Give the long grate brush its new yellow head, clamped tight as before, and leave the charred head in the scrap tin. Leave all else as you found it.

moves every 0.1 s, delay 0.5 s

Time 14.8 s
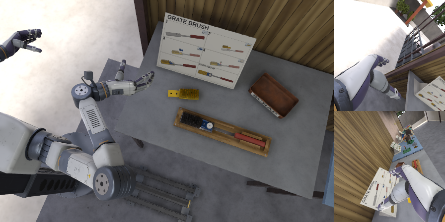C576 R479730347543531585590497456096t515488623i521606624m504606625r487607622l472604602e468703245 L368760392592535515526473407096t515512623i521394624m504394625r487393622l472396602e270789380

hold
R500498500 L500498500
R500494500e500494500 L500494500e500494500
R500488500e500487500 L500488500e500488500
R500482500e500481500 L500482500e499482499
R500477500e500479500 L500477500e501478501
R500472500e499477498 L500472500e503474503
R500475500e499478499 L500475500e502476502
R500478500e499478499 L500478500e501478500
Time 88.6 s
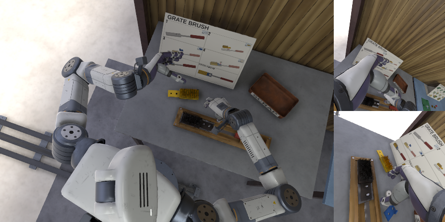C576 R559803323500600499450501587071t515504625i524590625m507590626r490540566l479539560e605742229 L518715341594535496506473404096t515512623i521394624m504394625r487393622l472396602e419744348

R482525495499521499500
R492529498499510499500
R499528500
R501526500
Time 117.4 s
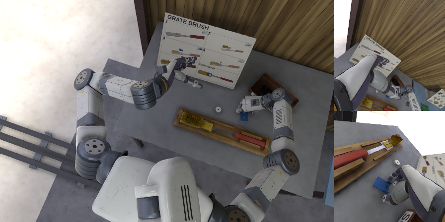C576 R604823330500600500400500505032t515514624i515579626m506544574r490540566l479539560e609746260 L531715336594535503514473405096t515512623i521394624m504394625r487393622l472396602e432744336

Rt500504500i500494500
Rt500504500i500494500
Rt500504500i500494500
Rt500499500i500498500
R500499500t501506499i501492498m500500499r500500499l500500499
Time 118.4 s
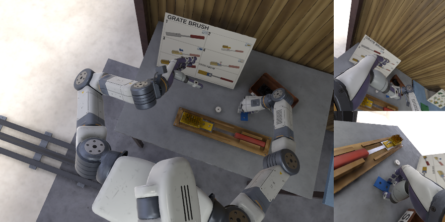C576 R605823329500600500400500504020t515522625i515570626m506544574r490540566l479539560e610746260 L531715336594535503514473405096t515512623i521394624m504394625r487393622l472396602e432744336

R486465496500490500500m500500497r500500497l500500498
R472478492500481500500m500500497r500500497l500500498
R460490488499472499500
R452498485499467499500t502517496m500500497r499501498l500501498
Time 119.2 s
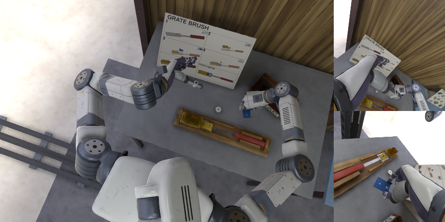C576 R599803328500600501400500491018t515523624i515569625m507544567r491540559l479540554e618739255 L531715336594535503514473405096t515512623i521394624m504394625r487393622l472396602e432744336

R452501486499467499500
R454504486499468499500r500502499
R459508488498471499500
R471515491498480500500
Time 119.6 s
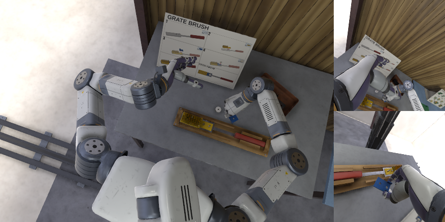C576 R580802321502600500416502446018t515523624i515569625m507544564r490541557l478541552e613740261 L531715336594535503514473405096t515512623i521394624m504394625r487393622l472396602e432744336

R485520495499490500500e486506508
R496516498
R499507500
R500501500
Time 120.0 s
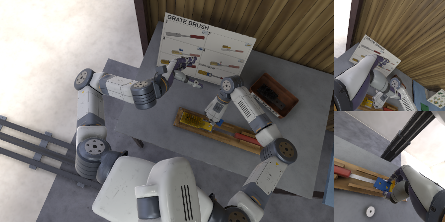C576 R560803315503600500450502414019t515523624i515569625m507545563r490542556l478542551e605741269 L531715336594535503514473405096t515512623i521394624m504394625r487393622l472396602e432744336

R500500500
hold
hold
hold
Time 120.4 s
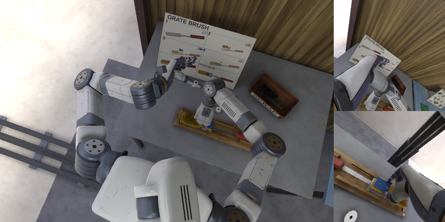C576 R552810313504600499467500406019t515523624i515569625m507545563r490543556l478542551e598744274 L531715337594535503514473405096t515512623i521394624m504394625r487393622l472396602e432744336

R500501500500499499500
R499503499499498497500
R498504499
R499505499499499498500
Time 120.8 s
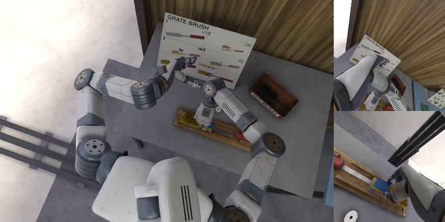C576 R552810313504600499467500406019t515523624i515569625m507545563r490543556l478542551e598744274 L531715336594535503514473405096t515512623i521394624m504394625r487393622l472396602e432744336

R500506500
R500506500
R500504500
hold
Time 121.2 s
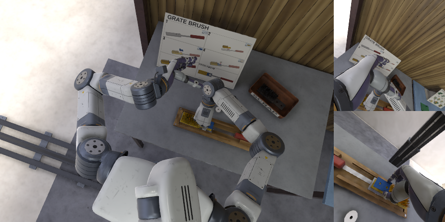C576 R552811313506600498469500405019t515523624i515569625m507545563r490543556l478542551e597744274 L531715336594535503514473405096t515512623i521394624m504394625r487393622l472396602e432744336

hold
R499500500
hold
hold
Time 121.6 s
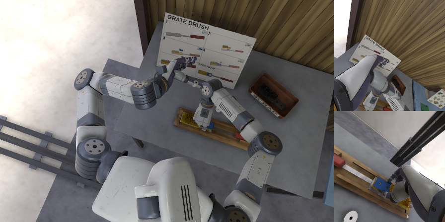C576 R552813313507600497469500405019t515523624i515569625m507545563r490543556l478542551e595745275 L531715336594535503514473405096t515512623i521394624m504394625r487393622l472396602e432744336

R500500500
R500501500
R500504500
R500508500
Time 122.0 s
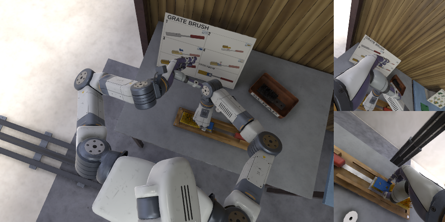C576 R552813313507600498469500405019t515523624i515568625m507545563r490543556l478542551e595745275 L531715336594535503514473405096t515512623i521394624m504394625r487393622l472396602e432744336

R500510500500500499500
R500510500
R500506500
hold
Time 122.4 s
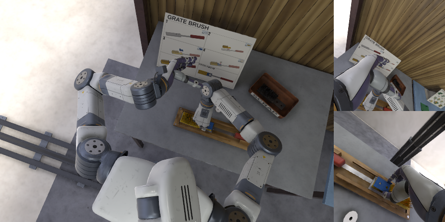C576 R552814313507600498469500405019t515523624i515568625m507545563r490543556l478542551e595745275 L531715336594535503514473405096t515512623i521394624m504394625r487393622l472396602e432744336

hold
hold
hold
hold
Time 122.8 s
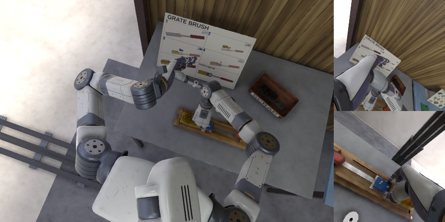C576 R552818313508600497469500405019t515523624i515568625m507545563r490543556l478542551e594747275 L531715336594535503514473405096t515512623i521394624m504394625r487393622l472396602e432744336

R500501500
R500501501
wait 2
Rt501513497i501487497
R500500501t500504499i500496499
R500499500t500499500i500501500
R500497500t500497500i501503500
R500489500t500495500i501504500
R501479501
R505471505500503501500t500498500i500503500m500499503r500499502l500499501
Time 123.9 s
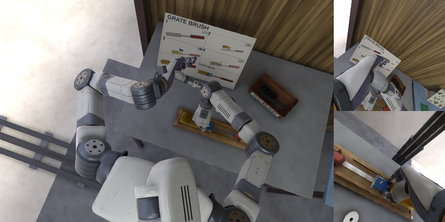C576 R552818313508600498469500405019t515523624i515569625m507545563r490543556l478542551e594747275 L531715336594535503514473405096t515512623i521394624m504394625r487393622l472396602e432744336

R511469511501506501500m500499506r500497503l500499504e513478503
R522479523501512502500m500500506r500498506l500499503e511476505
R531491534502517503500m500500506r500499504l501498503e505483505
R536500538502519504500m500500505l501498503e498493505
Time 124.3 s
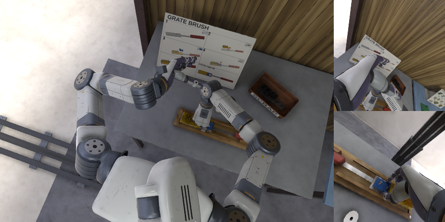C576 R552815313508600498469500405025t515519624i516573626m507545563r490543556l478542551e594746275 L531715337594535503514473405096t515512623i521394624m504394625r487393622l472396602e432744336

R534504537502519504500m500500504r500500502l501499503e492495508
R525514527501514503500r500500502e486501508
R515522517501509502500r500500502l500500502
R506525507r500500502
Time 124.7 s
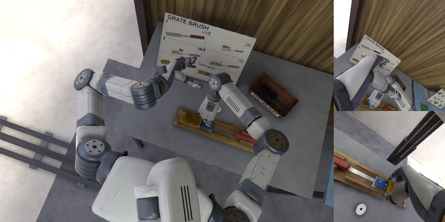C576 R558805319506600498458501409027t515518624i516575626m507544569r490540561l478540555e599739276 L531715336594535503514473405096t515512623i521394624m504394625r487393622l472396602e432744336

R502522503m500500501r500500502
R500514500l500501501
hold
hold
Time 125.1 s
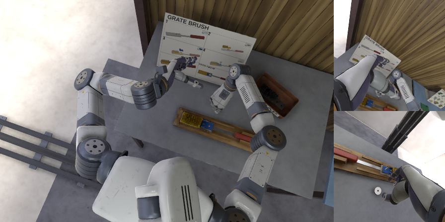C576 R570808332500600499438499421027t515518624i516575626m507544574r490540563l479539558e596737279 L531715336594535503514473405096t515512623i521394624m504394625r487393622l472396602e432744336

R500500500
hold
hold
R500507499
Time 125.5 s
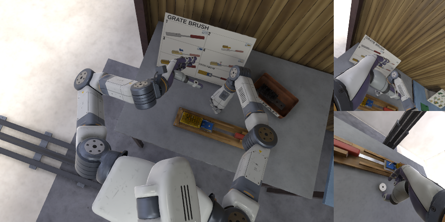C576 R571815334500600500437500423027t515518624i516575626m507544574r490540566l478539559e590740281 L531715336594535503514473405096t515512623i521394624m504394625r487393622l472396602e432744336

R501515498
R501519497
R501517498
R500510500
R500504500
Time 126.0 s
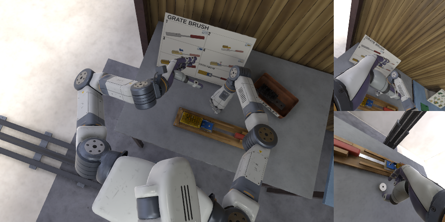C576 R571816334500600500437500423027t515518624i516575626m507544574r490540566l478539560e590740281 L531715336594535503514473405096t515512623i521394624m504394625r487393622l472396602e432744336

R500501500
hold
hold
Rt500505500i500495500
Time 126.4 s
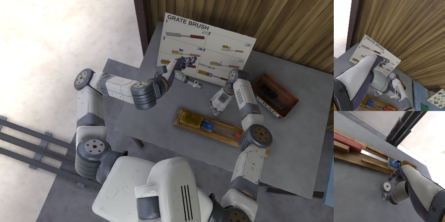C576 R572822333500600500437500423027t515518624i516575626m507544574r490540566l478539560e586743281 L531715336594535503514473405096t515512623i521394624m504394625r487393622l472396602e432744336

R501500500
Rt500505500i500495500
Rt500504500i500495500
Rt500504500i500495500
Rt500504500i500495500
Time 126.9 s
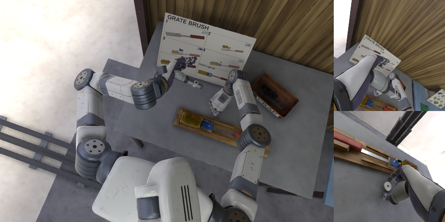C576 R572823333500600500437500423026t515518624i516575626m507544574r490540566l478539560e585744282 L531715336594535503514473405096t515512623i521394624m504394625r487393622l472396602e432744336

Rt500504500i500495500
R500498500t500499500i500499500
R500488499t500505499i500494498m500500499
R500477499t500511497i501489496m500500497r500500497l500500497
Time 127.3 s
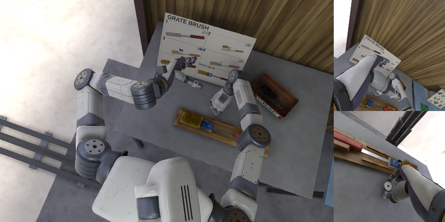C576 R572823333500600500437500423017t515524624i516568626m507544574r490540566l478539560e585744282 L531715336594535503514473405096t515512623i521394624m504394625r487393622l472396602e432744336

R500466500t501515496i502486496l501500497
R498462497500499500500i502488496m500500497r500500497e524484493
R490468484500493500500i502487496m500500497r500500497l501501498e527487488
R482478469500486500500m500500497l501500498e527494483
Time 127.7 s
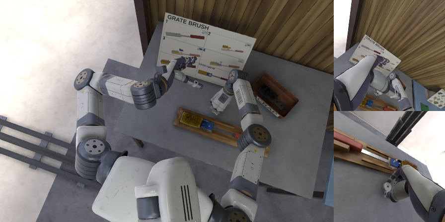C576 R572822333500600500437500423014t515525625i516565626m507544574r490540566l478539560e586743281 L531715336594535503514473405096t515512623i521394624m504394625r487393622l472396602e432744336

R475489457500480500500m500500497r500500497l500500498e523501481
R473498454499479500500m500500497r500500497l500500498e516504484
R478509462499483501500
R486516477499489501500m500500497r500501498l500501498
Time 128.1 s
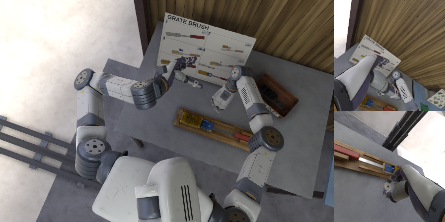C576 R571809332500600500438500422012t515527624i516564625m507544571r490540562l479539557e594739279 L531715336594535503514473405096t515512623i521394624m504394625r487393622l472396602e432744336

R493514489
R497508497m500500497r499501498l500501498
hold
hold
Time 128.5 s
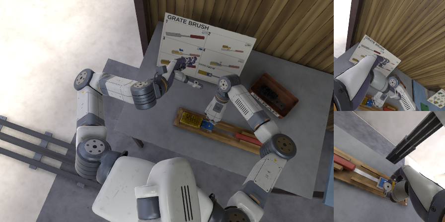C576 R561805315501600501461501408012t515527624i515564625m507544567r490540559l479540554e604738272 L531715336594535503514473405096t515512623i521394624m504394625r487393622l472396602e432744336

Rm500501499r500502499l500501499
hold
hold
R499502499
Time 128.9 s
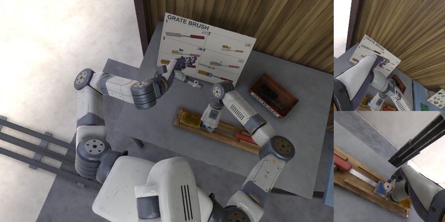C576 R559810311500600500467500406012t515527624i515564625m507544564r490541557l478541552e604741270 L531715337594535503514472405096t515512623i521394624m504394625r487393622l472396602e432744336

R499503498
R499504498
R499504499
R499505500
R500505500
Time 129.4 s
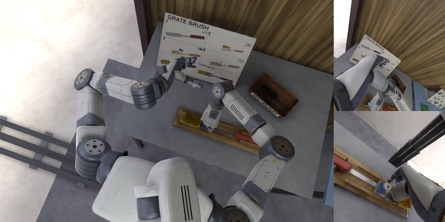C576 R559810311500600500467500406012t515527624i515564625m507545562r490543556l478542551e604741270 L531715336594535503514473405096t515512623i521394624m504394625r487393622l472396602e432744336

hold
hold
R501503500
hold
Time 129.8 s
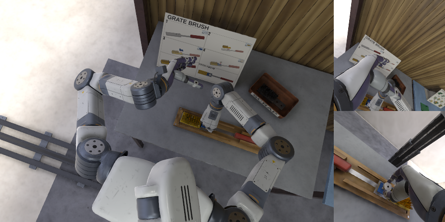C576 R558811310500600500467500406012t515527624i515564625m507545562r490543556l478542551e604742270 L531715336594535503514473405096t515512623i521394624m504394625r487393622l472396602e432744336

hold
R501502499
R502503499
R503503498
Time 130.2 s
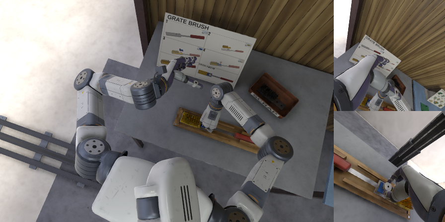C576 R558812310500600500467500406012t515527624i515564625m507545562r490543556l478542551e603742270 L531715336594535503514473405096t515512623i521394624m504394625r487393622l472396602e432744336

R503503498
hold
R502503499
hold
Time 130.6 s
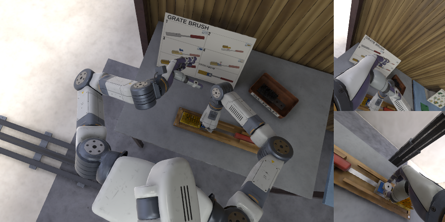C576 R558812310500600500467500406012t515527624i515564625m507545562r490543556l478542551e603742270 L531715336594535503514473405096t515512623i521394624m504394625r487393622l472396602e432744336

hold
hold
R500502500
R499505501
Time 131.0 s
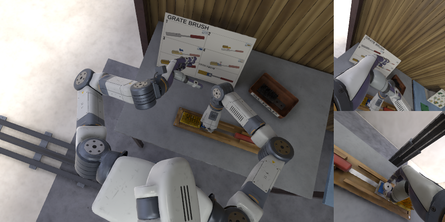C576 R559812310500600500467500406012t515527624i515564625m507545562r490543556l478542551e604742269 L531715336594535503514473405096t515512623i521394624m504394625r487393622l472396602e432744336

R498507501
R499507501
hold
R500502500
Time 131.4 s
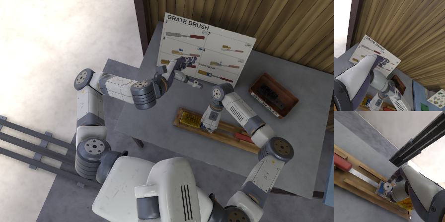C576 R559813310500600500467500406012t515527624i515564625m507545562r490543556l478542551e604742269 L531715336594535503514473405096t515512623i521394624m504394625r487393622l472396602e432744336

hold
hold
hold
R500500500500512500500
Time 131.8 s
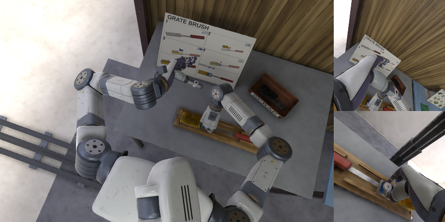C576 R559815310500600500467500406012t515527624i515564625m507545562r490543556l478542551e603744270 L531715336594535503514473405096t515512623i521394624m504394625r487393622l472396602e432744336

R500500500500526500500
R500501500500540500500e519505476
R500501500500550500500
R500500500500555500500
R501500500501557501500e527506454
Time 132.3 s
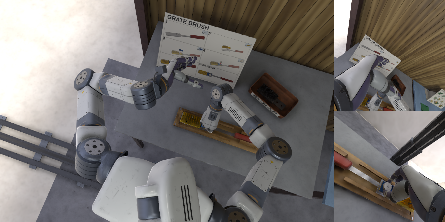C576 R559815310500600500466500406012t515527624i515564625m507545562r490543556l478542551e603744270 L531715336594535503514473405096t515512623i521394624m504394625r487393622l472396602e432744336

R501501500501557501500
R501501500501556500500
R501500500500555500500
R501500500501552501500e510506459
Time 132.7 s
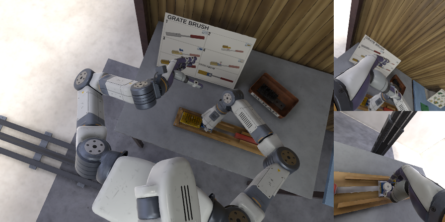C576 R559815310501600500419500441012t515527624i515564625m507545562r490543556l478542551e609746261 L531715336594535503514473405096t515512623i521394624m504394625r487393622l472396602e432744336

R500501499501551501500e497523456
R499500499501551500500e481542453
R500500499500553499500e470548456
R500501499500554499500
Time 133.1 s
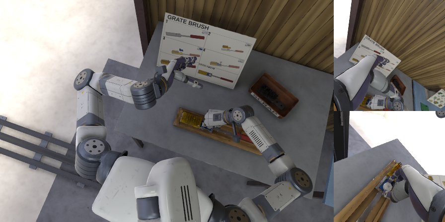C576 R558815310501600500401501517012t514528624i515564625m507545562r490543556l478542551e619748243 L531715336594535503514473405096t515512623i521394624m504394625r487393622l472396602e432744336

R500501500501555499500t504514496
R500501500501556499500
R500500500500557499500
R500500500500558499500
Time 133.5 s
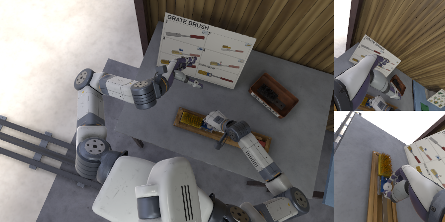C576 R558815310499600499437500578012t513528624i515564625m507545562r490543556l478542551e619756225 L531715336594535503514473405096t515512623i521394624m504394625r487393622l472396602e432744336

R500500499500552499500
R499500499500543499500
R499500499499528498500
R499500499499514499500
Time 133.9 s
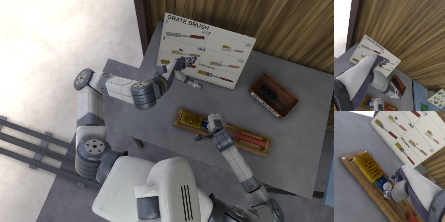C576 R559816310499600500509500600012t515528624i515564625m507545562r490543556l478542551e603773215 L531715336594535503514473405096t515512623i521394624m504394625r487393622l472396602e432744336

R499500499499504499500
hold
hold
Rt501510498i501489497
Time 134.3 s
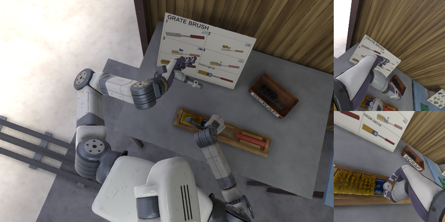C576 R559816310499600501569500573012t515528624i515565625m507545562r490543556l478542551e580786217 L531715337594535503514472405096t515512623i521394624m504394625r487393622l472396602e432744336

Rt500503499i500496499
Rt500499500i500501500
R500499499500498500500t500497500i500503500
R500497500500487500500t500495500i500504500
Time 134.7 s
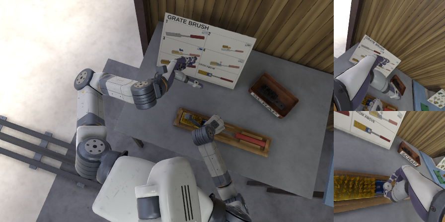C576 R559816310500600501574500568012t515528624i515565625m507545562r490543556l478542551e575787219 L531715336594535503514473405096t515512623i521394624m504394625r487393622l472396602e432744336

R500494500500474500500e532489493
R501493500500459500500t500498500i500502500m500500501e550480490
R501495500500448500500t500499500m500499505r500499502l500499501e561471489
R501497500500442500500i500501500m500499506r500498506l501498505
R500498500500442501500t500499501i500501500m499500506r500499505l501497505
R501498500500443501500m499500506r500497504l501498505
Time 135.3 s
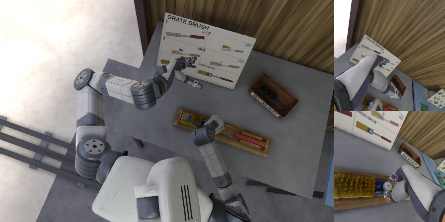C576 R559815310500600500569500573017t515525624i515569625m507545562r490543556l478542551e577786218 L531715336594535503514473405096t515512623i521394624m504394625r487393622l472396602e432744336

R501498501500445501500m500500502r500498504l500500503
R500499501500446501500m500500502l500500503e535458529
R500499501500447502500m500500502e529455540
R502499501500446501500m500499503r500501501e520458546
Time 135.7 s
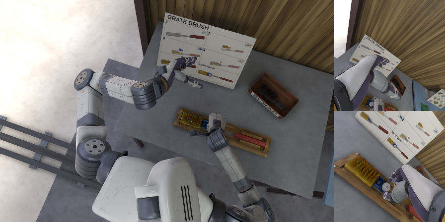C576 R559813310501600500509500600020t515523624i515571625m507544567r490542558l478541552e599776215 L531715336594535503514473405096t515512623i521394624m504394625r487393622l472396602e432744336

R503499502500445501500m500500502r500501501l500500501
R500499501499444501500m500500501r500501501
R499499501499443501500
R499499501499442500500r500500501e479494550
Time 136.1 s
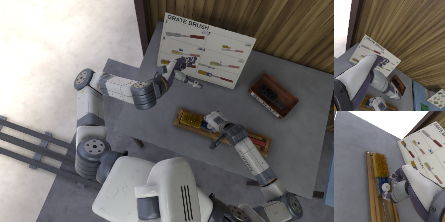C576 R558813310501600500436501577021t515522625i515572625m506544571r490539564l478539558e616759223 L531715336594535503514473405096t515512623i521394624m504394625r487393622l472396602e432744336

R499499501499440500500
R499499501499440500500
R499499500499441500500
R500500500499447499500e474490537
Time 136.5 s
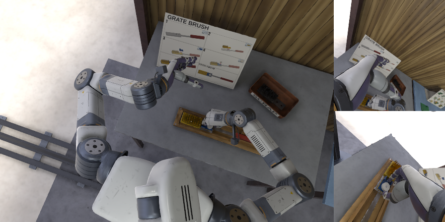C576 R559813310501600501401501511021t515522625i515572625m506544574r490540565l478539559e620749240 L531715336594535503514473405096t515512623i521394624m504394625r487393622l472396602e432744336

R500502501499456499500
R500504501500470499500
R500506500500486500500
R500505500
